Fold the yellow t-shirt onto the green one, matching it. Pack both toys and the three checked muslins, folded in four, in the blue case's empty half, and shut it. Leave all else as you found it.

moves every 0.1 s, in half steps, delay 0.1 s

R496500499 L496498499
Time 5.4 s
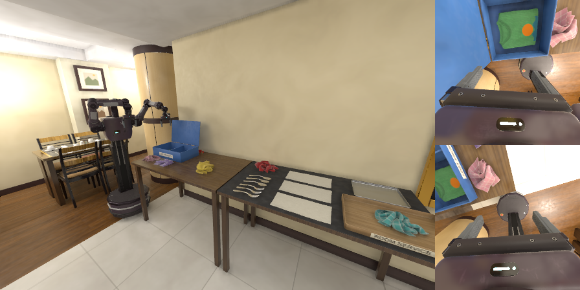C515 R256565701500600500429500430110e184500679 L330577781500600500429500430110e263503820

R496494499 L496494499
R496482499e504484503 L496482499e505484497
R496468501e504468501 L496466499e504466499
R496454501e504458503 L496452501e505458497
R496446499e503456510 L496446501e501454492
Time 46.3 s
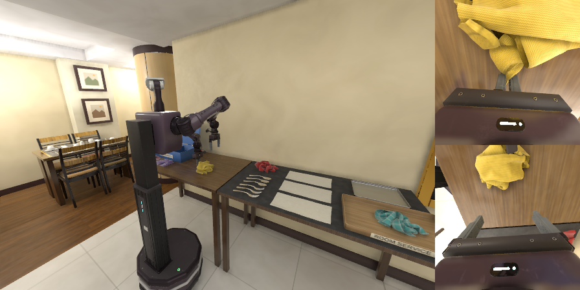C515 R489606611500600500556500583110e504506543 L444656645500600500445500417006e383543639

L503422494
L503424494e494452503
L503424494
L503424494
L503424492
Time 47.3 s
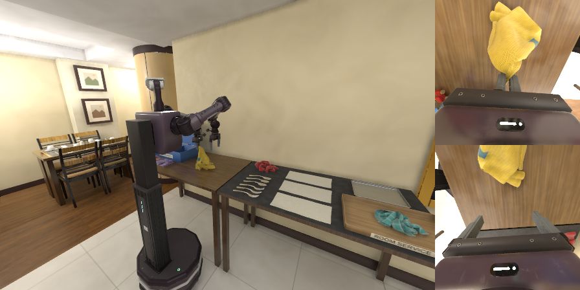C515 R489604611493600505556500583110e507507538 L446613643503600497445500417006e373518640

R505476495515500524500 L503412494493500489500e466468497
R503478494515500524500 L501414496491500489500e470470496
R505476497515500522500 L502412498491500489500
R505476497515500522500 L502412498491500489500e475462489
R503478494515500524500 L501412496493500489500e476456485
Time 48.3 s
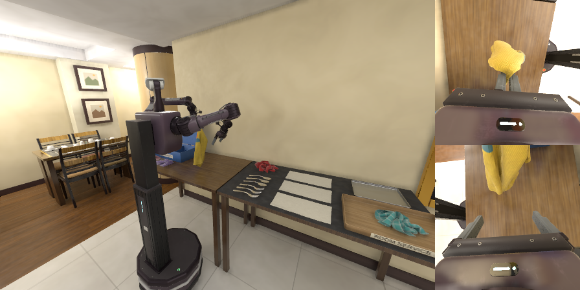C515 R492591609451581533556500583110e519518509 L448564641525595484445500417006e356498634

R503476494515500524500 L501410496491500489500e493470479
R505474495515500524500 L501412496493500489500e493466475
R505472495515500522500 L501412496493500489500e497468475
R505472495515500522500 L499412496491500489500e501472478
R503474494515500524500 L498412498491500489500e504468472
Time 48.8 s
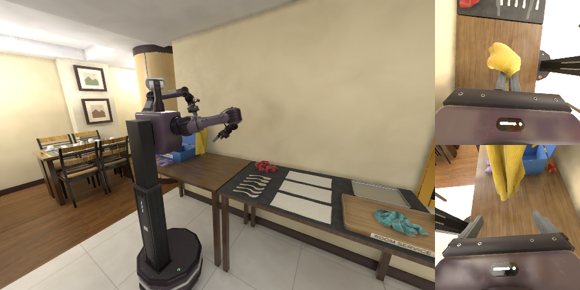C515 R495584607434560545556500583110e520525500 L449536641536590476445500417006e353489627

R505474495515500524500 L500412498493500489500e506468469
R505474493515500522500 L501416496493500489500e512474473
R503482496510500514500 L499448496495500493500
R498494498
hold
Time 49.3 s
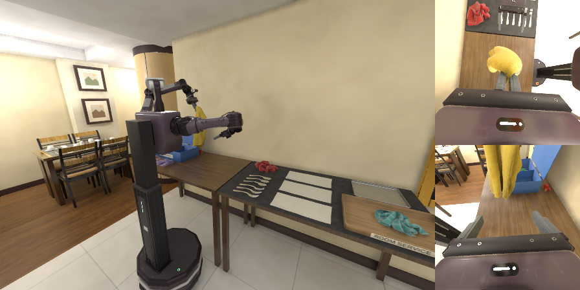C515 R496580606426547549556500583110e520529496 L449522640541587472445500417006e354483622

hold
hold
L496498497
hold
R494498497
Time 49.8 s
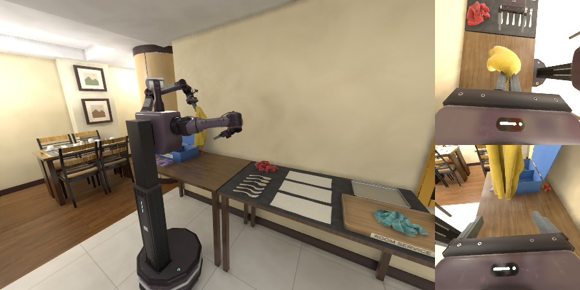C515 R496580606427547549555500583110e520529496 L449522640541587472445500417006e354483622

R494498499
hold
hold
hold
hold
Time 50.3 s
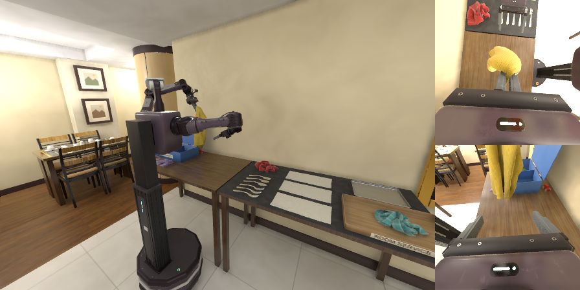C515 R495580607427547549555500583110e520529495 L449522641541587472445500417006e354483622

hold
R501508490491500489500 L516524518508500501500
R505520480485500478500 L537550537516498502500
R505524476483500474500 L546558545520498505500
R505524475484500472500 L544556544520498505500
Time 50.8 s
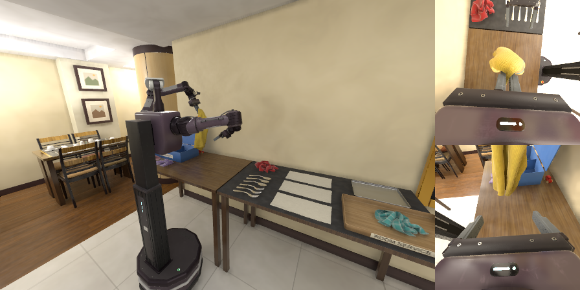C515 R497583603434560544556500583110e519526496 L457531647539590481445506416006e361485623

R505524475482500471500 L543556542520498505500
R505522475481500473500 L543554542522498503500
R505522475481500473500 L543554542522498503500
R505522475481500473500 L542554544520496505500
R505522475483498474500 L542554544520496505500
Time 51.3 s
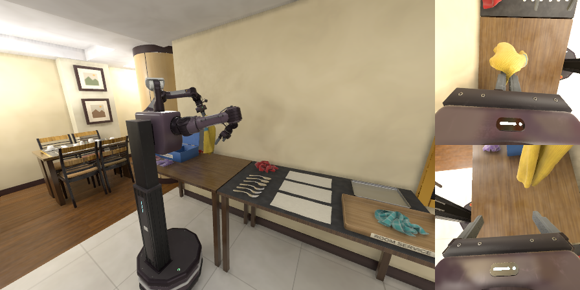C515 R499590596452582532556500583110e519520498 L470547659535594499447519418006e376490623

R507520475483498474500 L542554544522498503500
R507520475481500473500 L543554542522498503500
R505520476483500474500 L539554540520498505500
R496522481485500476500 L523552523515496506500
R489520488487500480500 L504548503509496507500
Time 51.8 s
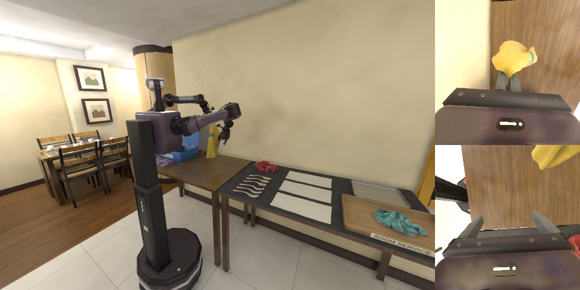C515 R501597590476596517555500583110e518516503 L481564670529594517447530421006e392498621

R485520492487500480500 L493548493507496507500
R485522494487500480500 L493548491507496507500
R485522494489500480500 L495548491507496507500
R487522492489500480500 L497550494507496509500
R489522492488500482500 L497550492507498509500
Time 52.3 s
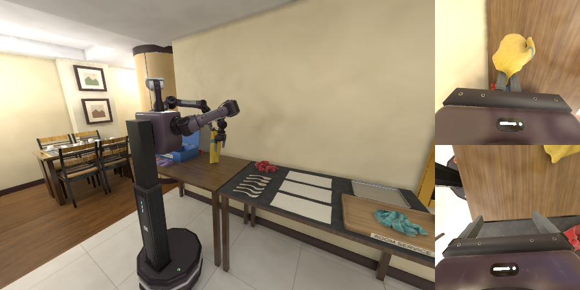C515 R498603588492600506555500583110e516512514 L481577668521595523448531421006e396503621

R489518494488500482500 L493548489505498509500e524536503
R491510495 L483548479499498506500
L472552466495500503500
L469552459494500503500
L471552458493500505500
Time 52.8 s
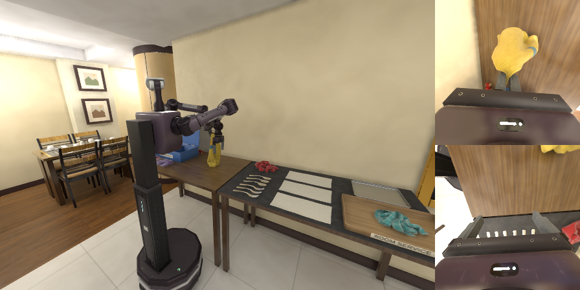C515 R497606588500600500555500583110e515511520 L477591662515596522447527420006e395508625

L471554458493500505500
L471554460493500505500
L471552462493500505500
L469554459492500503500
L469552459492500503500
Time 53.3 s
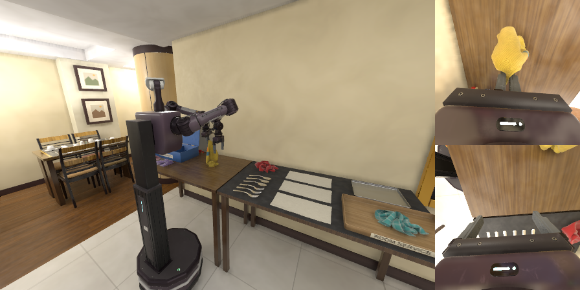C515 R497606588500600500555500583110e515511520 L470607651510598516445519418006e392513630

L469552459493500505500e501520506
L471552460493500505500
L473552460493500505500
L473552460491500505500
L469552457491500505500
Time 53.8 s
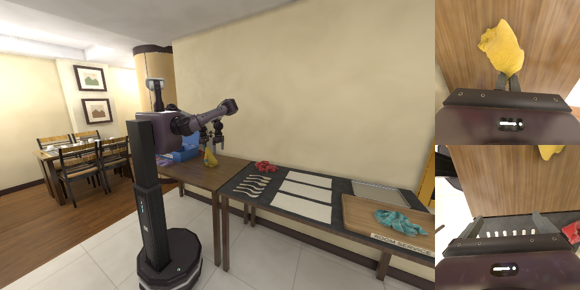C515 R497606587500600500555500583110e515511520 L462622640505599509445510417006e391520633

L466548455494500503500
L463544447493500505500
L461544444491500505500e501522504
L461542444491500505500
L461542444491500505500
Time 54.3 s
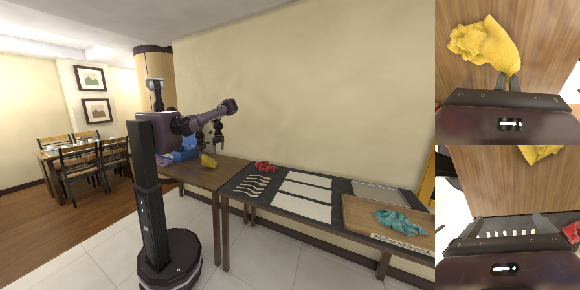C515 R497606587500600500555500583110e515511520 L453635626501600502445502417006e390526635

L461542444491500505500
L461544444491500505500
L461542444491500505500
L461542444491500505500e504528501
L461542442491500507500e508528499
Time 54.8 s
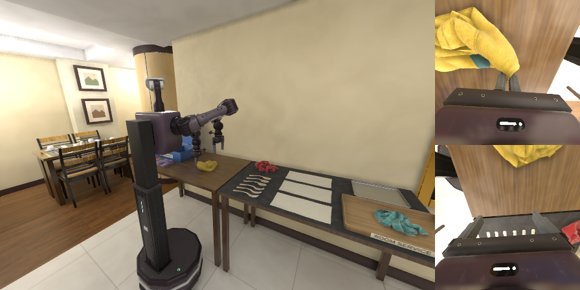C515 R497606588500600500555500583110e515511520 L443648610496600493445492417006e389534636

L461544444491500507500e508534497
L465540449491500505500
R496498499 L476522468
hold
hold
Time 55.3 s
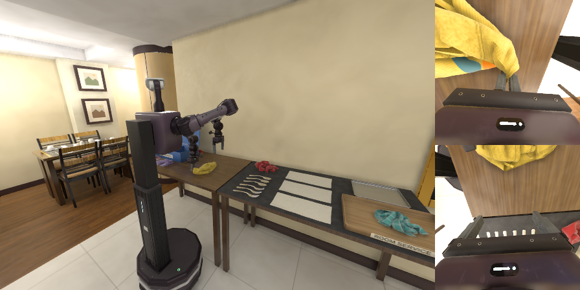C515 R497606587500600500555500583110e515511520 L436656600492599488445486417006e390540636

L498500500
hold
hold
hold
L496500499
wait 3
L498498500500500500540
L498498500500500500540
L498500500500500500540
L498500498500500500540
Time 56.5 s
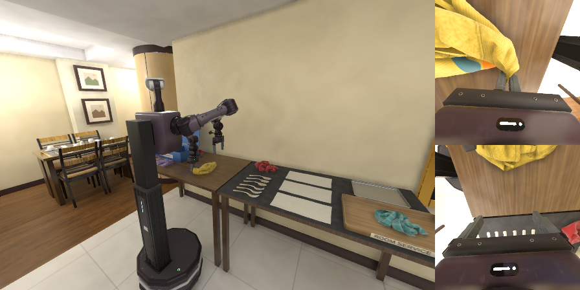C515 R497606587500600500555500583110e515511520 L436656600492599488445486418015e390541636

L496498497500500500540
L498498500500500500528
hold
hold
R490508501 L496486501500500500524
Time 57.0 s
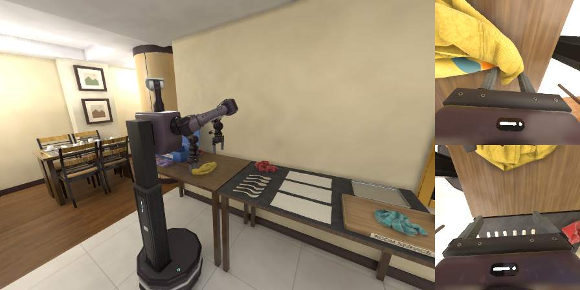C515 R497606587500600500555500583110e515511520 L436656600492599488445486418050e390541636

R475528505 L495462503
R465540507 L495446507500500498526
R462542509 L497444508
R460540513 L497446522502500498512e485458504
R461538517 L500452546506500497500
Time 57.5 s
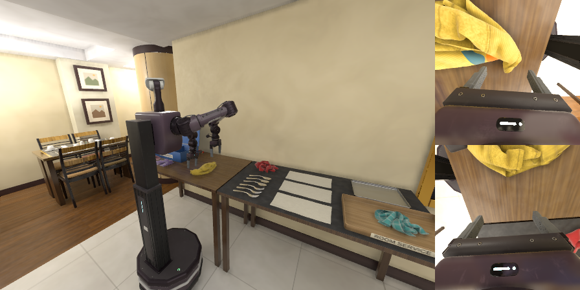C515 R489616590500600500555500583110e515515528 L435643603493599489445487417096e386532638

R461536521 L502456563509500495507
R460536525 L503456567509500493500
R460536525 L501454567511500493507
R461534523 L501454567511500493500
R468526516 L501466549509500495500
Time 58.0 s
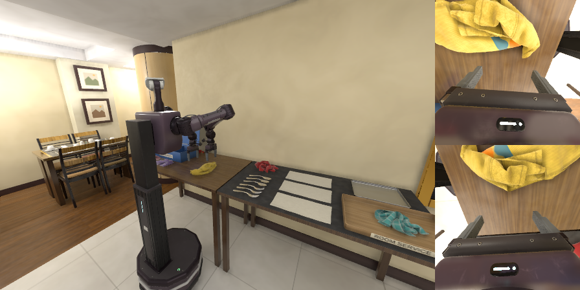C515 R478627597500600500555500583110e511521541 L437631622499600498445498417110e376522640

L499484522
hold
hold
hold
hold
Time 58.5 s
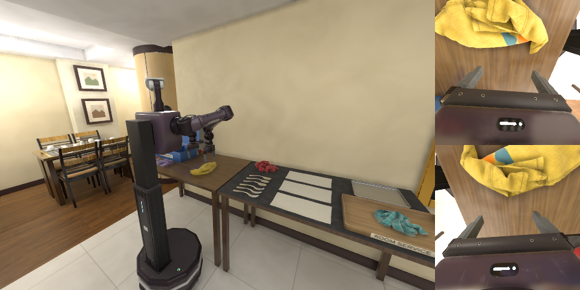C515 R477629598500600500555500583110e510522543 L437629625500600500445500417110e375521640

R498500500
R500500500
L498498498
hold
hold
hold
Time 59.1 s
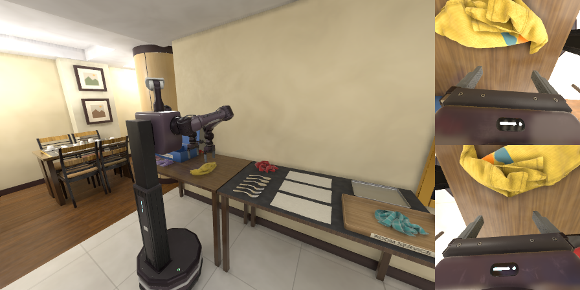C515 R477629598500600500555500583110e510522543 L437629625500600500445500417110e375521640

R510498501500494500500e495492503 L508504501500514500493
R524498503500488500500 L518508504500530500487
R528498502500484500500 L521510507500534500500e528498490
R528498500500484500500 L524510505500534500480e530498488
R528498502500486498500 L522510505500534500500e528502490
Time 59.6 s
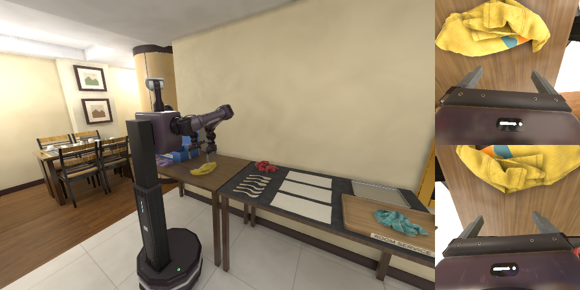C515 R483629599500600500546500589110e511520541 L442631626499600500426500433103e381520638

R528498502500486498500 L522510505500534498480e526502489
R526498502500484500500 L519510507500532498500
R526498504500484500500 L519508507500532500494
R528498504500486500500e505508497 L519508507500534500500e523514493
R526500502500486500500e509518493 L521510507500534500493e519522496
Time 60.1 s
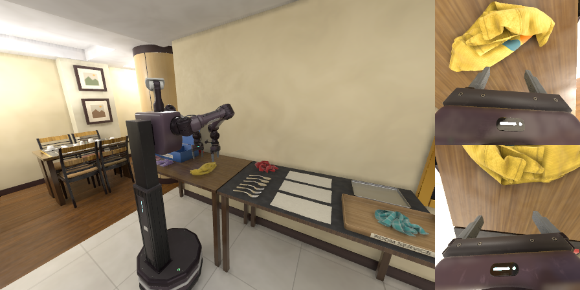C515 R491628600500600500533500595110e512520539 L448634628500600500408500460077e387521635

R526500502500486500500e507514495 L521510507500532500500e521518493
R524498501500486500500 L520510505500532500497e524510489
R516498498500486498500 L520510505500534498500e521514491
R507498495500484498500 L518510504500534498496e517520494
R503498494500484500500 L518512504500532500500e519520493
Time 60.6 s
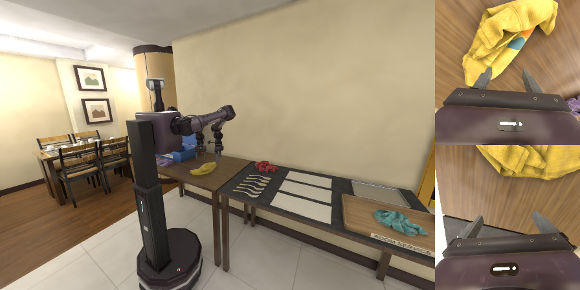C515 R497629600500600500518500598110e513521537 L454637630500600500400500492063e392525633

R503498494500486500500e505510497 L518512502500532500497
R505498495500486500500 L518512502500534500500e522516489
R505500495500486500500 L518512502500534498497e517524492
R505498497502486500500 L518510504500532498500e517518490
R503498496500486500500 L516510504502532500496e520520489
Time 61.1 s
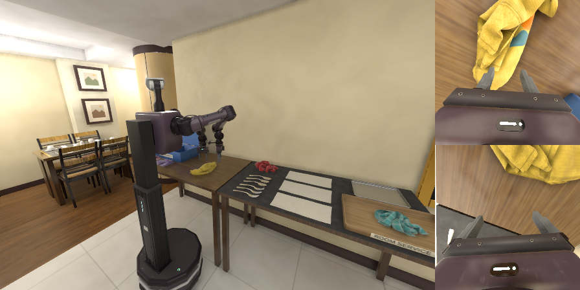C515 R499629599500600500504500600110e514522535 L460641631500600500403500524057e397529631

R503498494500484500500e502506500 L518512502502534500500e520526489
R503498494500484500500 L518512502500534498497e518528488
R505498495500486500500 L518512504500532498500
R503498496500486498500e502508500 L516510504500530500500
R501498496 L508504501500520500500e514516490
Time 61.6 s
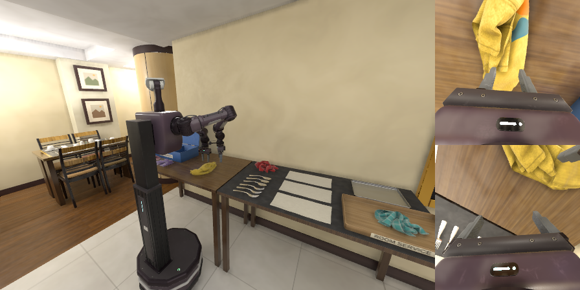C515 R501629598500600500490500599110e515522534 L465645632500600500415500553050e402534627

R498498498500498500500 Le502514498
hold
R496498499
hold
hold
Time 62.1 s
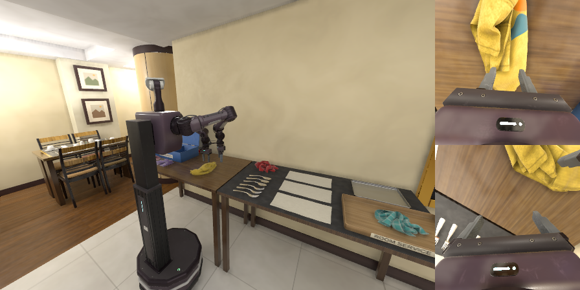C515 R501629597500600500489500599110e515523534 L466645632500600500417500556050e402535628

L498522498
L501544496e511550491
L501552494
L498546498
L498526498
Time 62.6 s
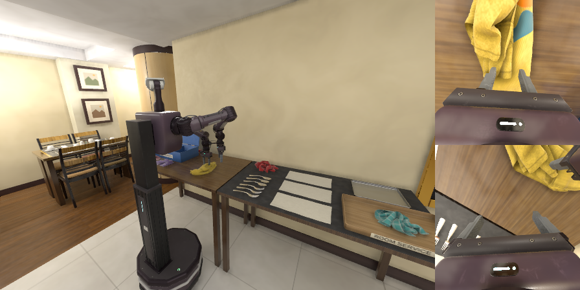C515 R501629597500600500489500599110e515523534 L467656632500600500417500556050e404544626

hold
hold
L496498499500500500490
L496498499500500500490
L496498499500500500490
hold
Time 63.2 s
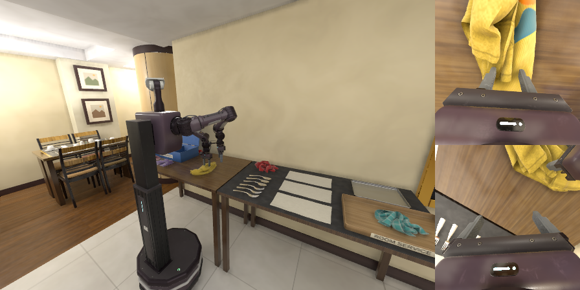C515 R501629597500600500489500599110e515523534 L467657631500600500417500556050e404545625

L496498499500500500490
L496498499500500500490
L496498499500500500490
L498498498500500498490
L498498498500500498490
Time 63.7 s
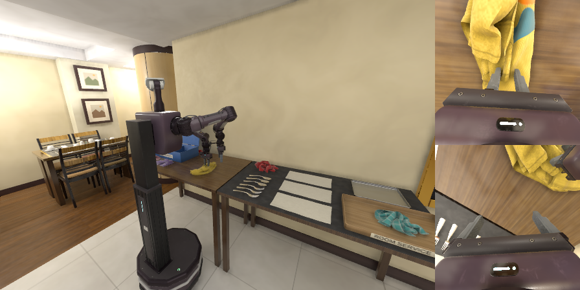C515 R501629597500600500489500599110e515523534 L467657632499600500417500556022e404545625

L496498499500500500490
L496498499500500500491
L496498499500500500495
L496498499500500500495
hold
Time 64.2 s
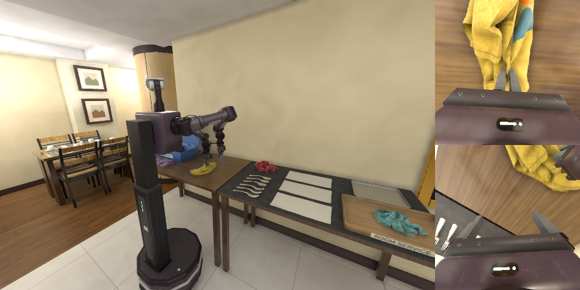C515 R501629597500600500489500599110e515523534 L467656632500600500417500556007e404545626

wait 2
L490482503500492500500
L481464506500484500500
L477456507500482500500
L475460505500482500500
R492498503500494500500 L471474506500476500500
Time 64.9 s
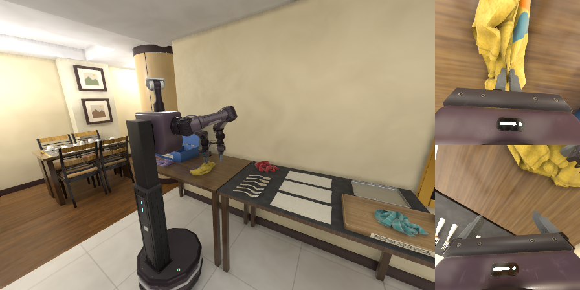C515 R501629597500600500489500599110e515523534 L463649633500600500411500546007e398540630

R487498506500488500500 L465488505500470500500
R485498508500484500500 L465492505500468500500
R485498508500484498500 L463492505498468500500
R485498506500486498500 L463494505500468500500
R485498506500486500500 L463494505500470500500
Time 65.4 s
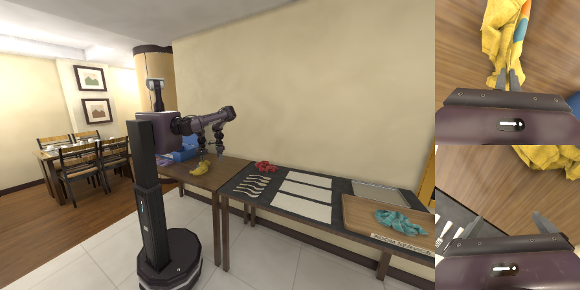C515 R498629599500600500477500597110e513522537 L454646635500600500402500519007e389539637

R485498506500484500500 L463492505500470500500
R485498506500484500500 L465492505500468500500
R485498508500486500500 L465494505500468500500
R485498508500486500500 L463494505500468500500
R485500506500486500500 L463494505500468500500
